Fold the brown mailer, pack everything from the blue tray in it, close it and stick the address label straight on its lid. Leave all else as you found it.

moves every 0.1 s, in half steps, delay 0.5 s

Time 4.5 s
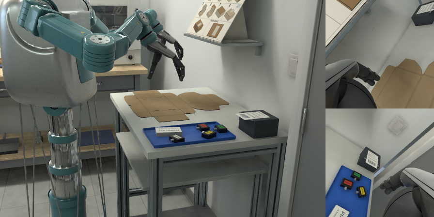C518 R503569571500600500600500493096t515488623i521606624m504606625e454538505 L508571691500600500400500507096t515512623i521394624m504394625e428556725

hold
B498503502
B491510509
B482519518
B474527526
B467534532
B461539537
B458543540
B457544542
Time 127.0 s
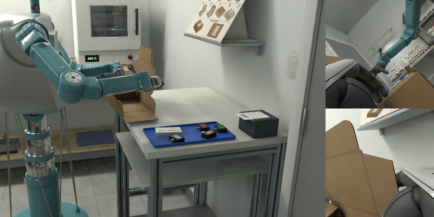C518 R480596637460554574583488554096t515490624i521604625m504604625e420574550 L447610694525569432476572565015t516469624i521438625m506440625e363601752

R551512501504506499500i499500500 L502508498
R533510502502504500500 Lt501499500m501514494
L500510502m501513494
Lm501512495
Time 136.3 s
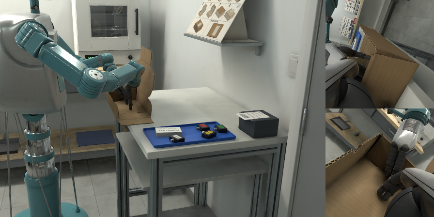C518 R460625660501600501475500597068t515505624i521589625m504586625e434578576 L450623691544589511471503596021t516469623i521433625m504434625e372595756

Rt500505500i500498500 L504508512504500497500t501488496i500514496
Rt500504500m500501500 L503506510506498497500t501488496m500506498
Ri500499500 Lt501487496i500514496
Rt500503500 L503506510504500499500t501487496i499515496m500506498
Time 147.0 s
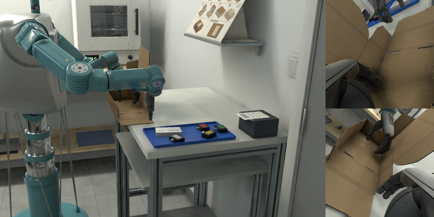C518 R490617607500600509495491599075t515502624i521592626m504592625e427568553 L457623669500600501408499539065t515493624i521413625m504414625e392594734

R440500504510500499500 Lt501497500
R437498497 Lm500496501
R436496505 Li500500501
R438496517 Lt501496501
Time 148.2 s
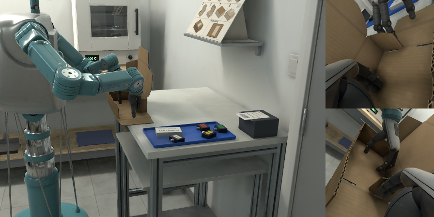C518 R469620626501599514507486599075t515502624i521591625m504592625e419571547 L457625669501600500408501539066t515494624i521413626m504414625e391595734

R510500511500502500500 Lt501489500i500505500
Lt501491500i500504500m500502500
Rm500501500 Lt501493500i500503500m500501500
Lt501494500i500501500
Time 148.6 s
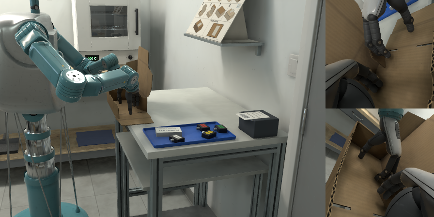C518 R468621640503599514518486597075t515502624i521592625m504591625e422576553 L457625669500600500408500539066t515494624i521413625m504414625e391595734

R501500496 Lt501495500
R492500471500494500500 Lm500500501
R484500444500486500500 Lt501496500
R494500430500482500500 Li500499500
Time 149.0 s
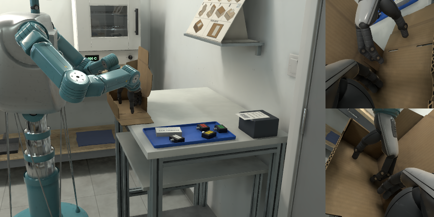C518 R469621641503599514519486597075t515502624i521592626m504592625e423576554 L457625669501600500408501539065t514495624i521414625m504414625e391595734

R514500427500484500500 Lt501497500m500499500
R529498429500488502500
R531498435
R520500459
hold
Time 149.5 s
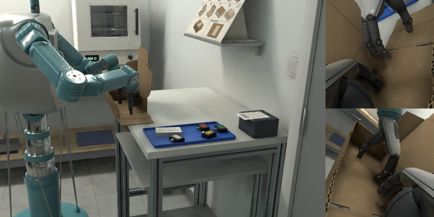C518 R467621635503599514514486598075t515502624i521592626m504592625e420574549 L457625669501600500408501539066t514495624i521414625m504414625e391595734

R504502499
Lt501498501
hold
R499500492500498500500
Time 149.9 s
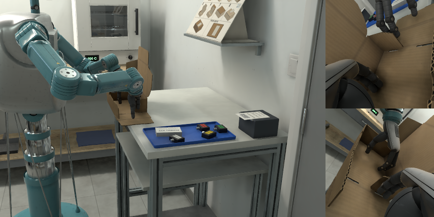C518 R470620620501599514506486599075t515502624i521592626m504592625e417571545 L457625669501600500408501539066t514495624i521414625m504414625e391595734

R486498460496494501500
R473494425494488499500e472462457
R467492412494486501500
R464494416494488501500
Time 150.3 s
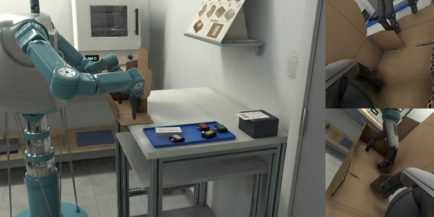C518 R471620618501599514506486599075t515502624i521592626m504592625e417570544 L457625669501600499408501539066t514495624i521414625m504414625e391595734

R443498437
R422500460498496500500
R413506482498496500500
R421510501498494502500
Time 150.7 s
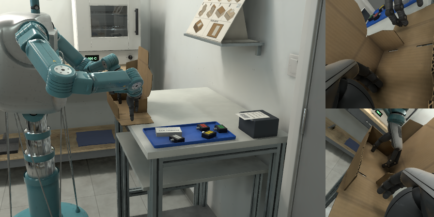C518 R468619610501599512501488599075t515502624i521592626m504592625e414566540 L457625669500600499408501539066t514495624i521414625m504414625e391595734

R448514533502490502500
R482516557506490501500
R519512552508494503500
R548506538508498503500
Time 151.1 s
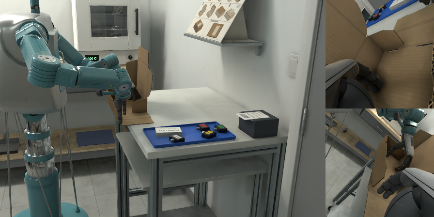C518 R453619596501600509495491599075t515502624i521592626m504592625e401552528 L457625669500600500408501539066t514495624i521414625m504414625e391595734

R557504534
R552502541
R541498551m499499500e542532539
R530496558
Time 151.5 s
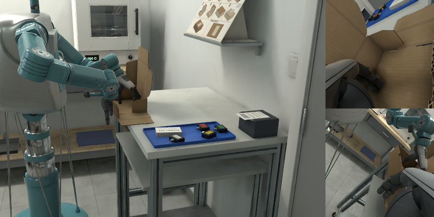C518 R444621602500599510489490599075t515502624i521592626m504592625e401553528 L457625669500600500408500539066t514495624i521414625m504414625e391595734

R519496564
R507496564
R492496562m500501500
R477498556
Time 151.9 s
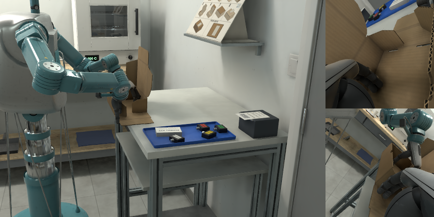C518 R454622610498599514488486598075t515502624i521592626m505592625e408565535 L457625669500600500408500539066t514495624i521414625m504414625e391595734

R458502544
R452504529i500502499
R467502513
hold
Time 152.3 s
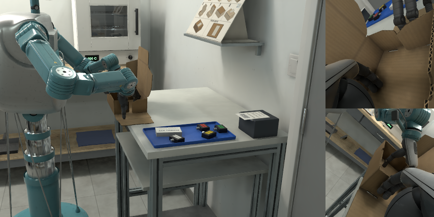C518 R458621623498599514488486598074t515502624i521591626m504591625e415570543 L457625669500600500408500539066t514495624i521414625m504414625e391595734

hold
hold
hold
R508502497
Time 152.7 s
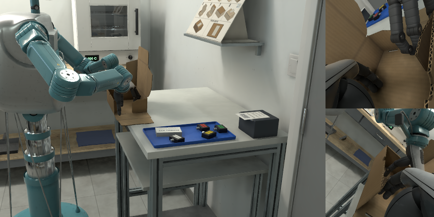C518 R450621633499599514489486598074t515502624i521591626m504592625e416572545 L457625669500600500408500539066t514495624i521414625m504414625e391595734

R532500483
R554498468
R551500448
R537504434
R526506426i500499500
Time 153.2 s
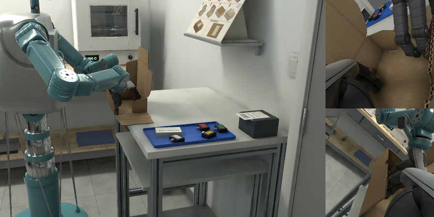C518 R449621633499599514489486598075t515502624i521592625m504592625e416572544 L457625669500600500408500539066t514495624i521414625m504414625e391595734

R516504423
R489500419
R466496416
R456494415
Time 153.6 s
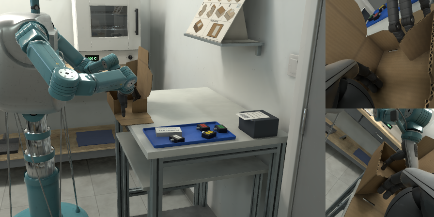C518 R457620625498599514489486598075t515502624i521593625m504592625e416571544 L457625669500600500408500539066t514495624i521414625m504414625e391595734

R456498417
R462520429502504500500
R467546440506510499500
R471570450510514499500
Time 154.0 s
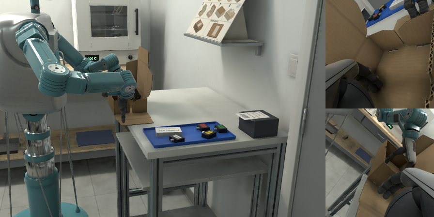C518 R457620608499599514489486598075t515502624i521592625m504592625e410566537 L457625669500600500408500539066t514495624i521414625m504414625e391595734

R478582459510516497500
R495590478507512495500
R510594499506508497500e504568518
R522588511506506497500
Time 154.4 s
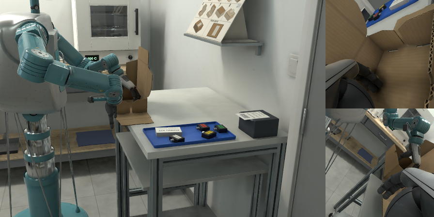C518 R448623592500599516491484598075t515502624i521592625m504592625e400552527 L457625669500600500408500539066t514495624i521414625m504414625e391595734

R537570517504504497500
R558538524
R575500530
R551464521
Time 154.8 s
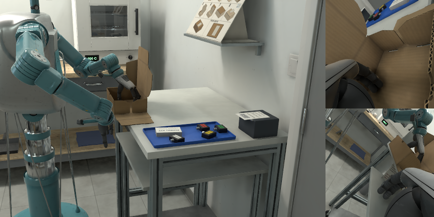C518 R445640585504597522500478598075t515502624i521592625m504592625e396553526 L457625669500600500408500539066t514495624i521414625m504414625e391595734

R517442508
R500432502496498499500
R499430506494494501500
R502432512494492503500
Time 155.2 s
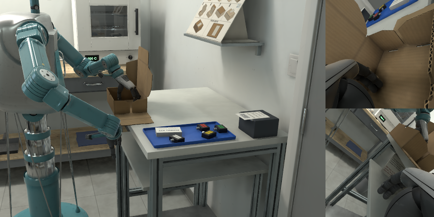C518 R454652589506597525502475597075t515502624i521592625m504592625e400569533 L457625669500600500408500539066t514495624i521414625m504414625e391595734

R501436518492488503500
R502440528493484505500
R507446537497482506500e528498514
R517460548505480505500e538516527
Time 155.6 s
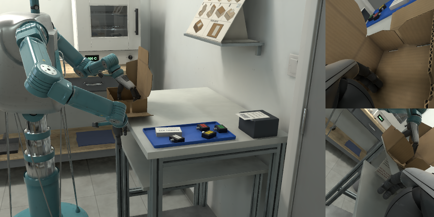C518 R458639591506597522501477597075t515502624i521592625m504592625e402565532 L457625669500600500408500539066t514495624i521414625m504414625e391595734

R524472557511480507500
R526476559517484506500
R526476559519488505500m501501499
R526476557521490505500
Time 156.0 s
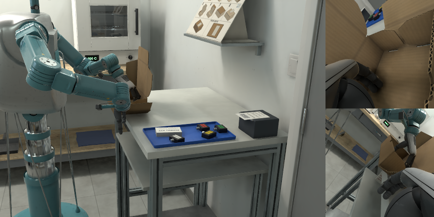C518 R458626596501598518492482598075t515502624i521592625m504592625e404559531 L457625669500600500408500539066t514495624i521414625m504414625e391595734

R524474557519492505500m500502499
R516468558515492504500
R508466555508492503500m499502500
R502466542500496500500
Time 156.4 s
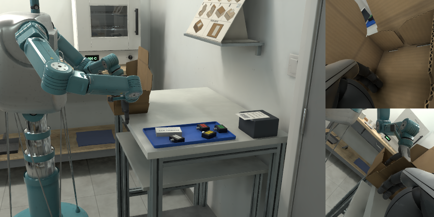C518 R462619607495596527480473594075t515502624i521592625m504591626e412565538 L457625669500600500408500539066t514495624i521414625m504414625e391595734

R497466533494498497500
R493470535487500496500m500503500
R492480542483500496500m500503501
R489490548481500495500i500505500m500504501e522486515
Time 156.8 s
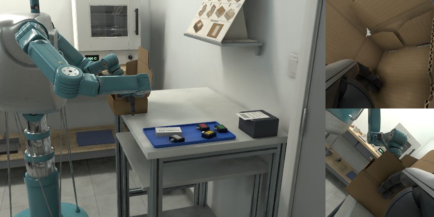C518 R466612620490592538475461588075t515502624i521592625m504591625e419570546 L457625669500600500408500539066t514495624i521414625m504414625e391595734

R487500550481500495500m500504501e523488519
R487510548481500495500i500505500m500504501
R490514542483500494500
R493510525489500495500i500500501m500504500
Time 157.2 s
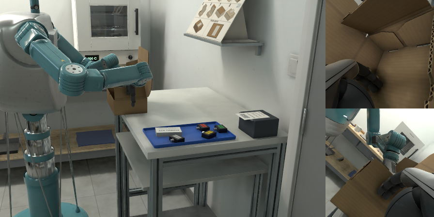C518 R465605627491594532473467590072t515502624i521587625m504590625e423568549 L457625669500600500408500539066t514495624i521414625m504414625e391595734

R499506508i500499500
Ri500498500m500502500
Rm500501500
R503504504502500502500t500504500i500498500m500498500
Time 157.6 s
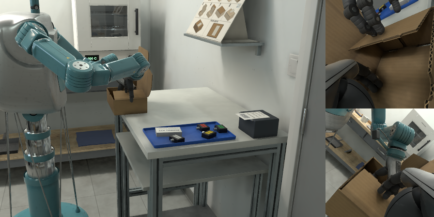C518 R462606637495598518472481594076t515502624i521593625m504592626e428566553 L457625669500600500408500539066t514495624i521414625m504414625e391595734

R500512516509500505500t500510500i500493500m500492500
R498516527515500506500t500513500i500488500m500488500
R501514518513500504500t500512500i500488500m500488500
R502506502506500501500t500506500i500488500m500488500
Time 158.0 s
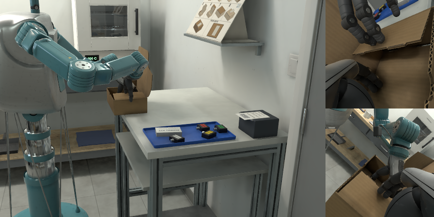C518 R462606639496599515472484595076t515502624i521592625m504594625e429566555 L457625669500600500408500539066t514495624i521414625m504414625e391595734

R504506497504500501500t500499500i500488500m500488500
R503506495504500501500i500488500m500488500
R505504495506500501500i500495500m500489500
R505504491506500503500i500496500m500494500
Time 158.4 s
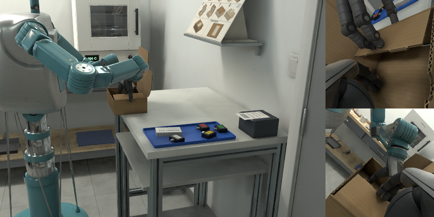C518 R461608642493597523472476593059t515509624i521583625m504585625e429569556 L457625669500600500408500539066t514495624i521414625m504414625e391595734

R505504491506500503500t500502500m500500499
R505504491504500501500t501515499i500491498m500498498
R505504491506500503500t501526496i500485495m500494497
R505504491508500503500t502532494i499480493m500490497
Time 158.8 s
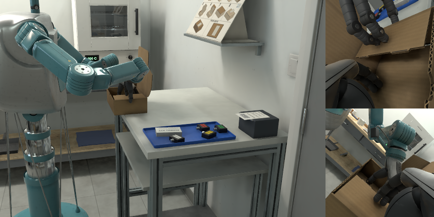C518 R462608642493596526472473592047t515509624i521569626m504573626e428570556 L457625669500600500408500539066t514495624i521414625m504414625e391595734

R505502491508500503500
R503502495506500501500t502525494i499487496m500491499
R502508502495502495500i500490497m500493499
R501516504486502486500t501518495i500491499m500494500
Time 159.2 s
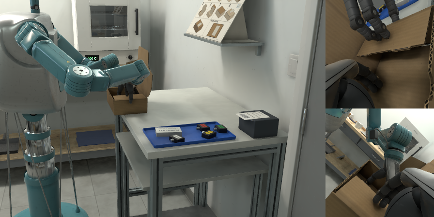C518 R462608640491595531473468591037t515514624i521564625m504569624e427571555 L457625669500600500408500539066t514495624i521414625m504414625e391595734

R501524506485504478500t500510497i500494499m500498501
R503534504488506473500t500503499i500498500m500502502
R505546503488506469500t499499500i500502501m500504502
R505556505485506466500
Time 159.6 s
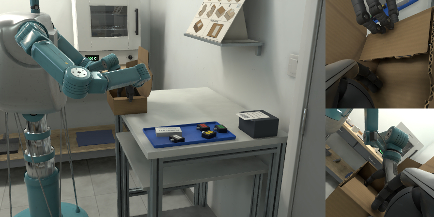C518 R463609638490593535474463589012t516527623i520551621m504558622e425572554 L457625669500600500408501539066t514495624i521414625m504414625e391595734

R505556503485506464500t499498501e490500487
R504544501489504463500t500498501i500498500m500502501
R506538499493502465500t501498501
R508534497496502470500t501499500i500496499m500501501
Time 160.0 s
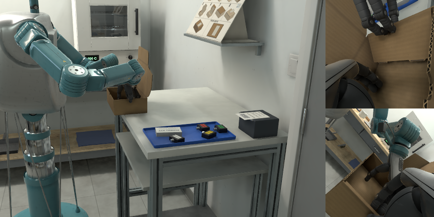C518 R463611638508596527472476593010t516529623i521553623m504555623e424570551 L457625669500600500408500539066t514494624i521413625m504413625e391594734

R505526495t501499500m500501501
R507516493497500494500
R507514491t500499500i500495499
hold
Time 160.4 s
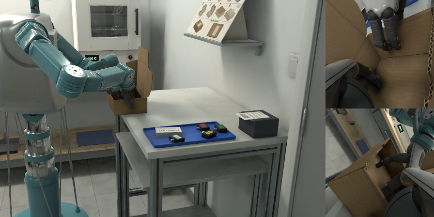C518 R464620640533593518472492596021t515524624i521559626m504559625e422570549 L457625669500600500408500539066t514494624i521413625m504413625e391595734

Rt500502500i499493498m500498499
R509514489498502498500t500512498i499486496m500495498
R509514489497502496500t501518496i499483494m500493497
R508512487497500496500t501517496i499482494
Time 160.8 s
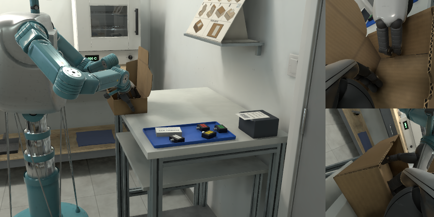C518 R465621640543589517471495596024t516522624i521561626m504561626e420571548 L457625669500600500408500539066t514494624i521413625m504413625e391595734

R509510489497500496500t501517495i499482493
R509510489497502494500i499481493m501493497
R511510488497502494500t501518495i499480492
Rt501518495
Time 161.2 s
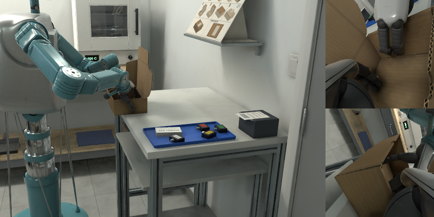C518 R465622640544588517472495596021t516524624i521561626m504560625e420571547 L457625669500600500408500539066t514494624i521413625m504413625e391595734

R510510486495500497500t501519494i498479491m500492496
R510510486495502495500t501520494
R510508486497502494500t501521493i499478491
R509506489497502494500
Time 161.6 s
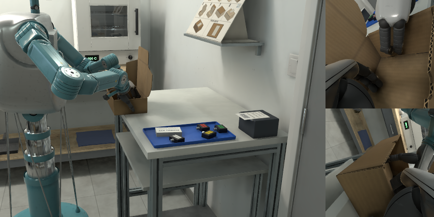C518 R465622640546587518471496596020t516526624i521561626m504560625e419571547 L457625669500600500408500539066t514494624i521413625m504413625e391595734

R509506491497502494500t503522493i500478492m500492497 Lm500500501
R507506491497500494500
R505504493497500494500
R505502495499500494500t503523491i501481492m501492497
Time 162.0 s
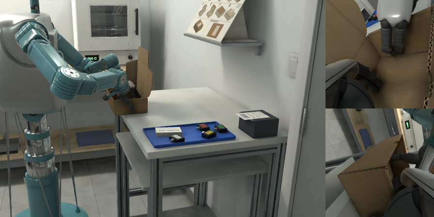C518 R465622639548586517471497596018t515526624i519560626m504559625e418571546 L457625669500600500408500539065t515493624i521413625m504413625e391595734

Rt503522492i502481492m501492498
hold
Ri498481492
hold
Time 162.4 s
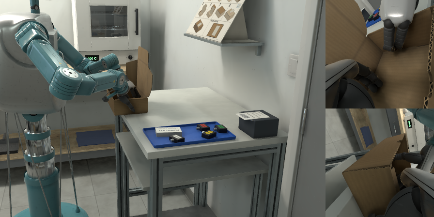C518 R466622638552584516471499596005t515533622i517552624m504553623e417571545 L457625668500600500408500539065t515493624i521413625m504414625e391595734

hold
R503508495502502488500t501520493i499484492
R501514496505502477500t501516495i499487494m499495498
R501520494507500475500t500513496i500489495m499496498
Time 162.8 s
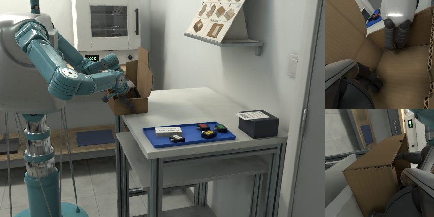C518 R466622638553583517471499596004t516533623i521551625m505552624e417571545 L457625668500600500408500539065t515494624i521413625m504414625e391595734

R503526495505500477500t501511497i501490496m500497498
R503530495504500483500t501509498i500492497
R503530495503502490500t502508498i499493497
R503534495t502508498i499492497m500499500
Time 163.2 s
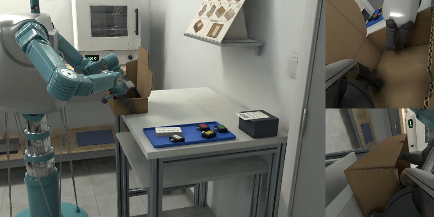C518 R466622638558579518472499596004t515532623i519550625m505552624e416571544 L457625669500600500408501539065t515493624i521413625m504414625e391595734

R503534494t502507498i499493497
R503534494
hold
Rt503507499
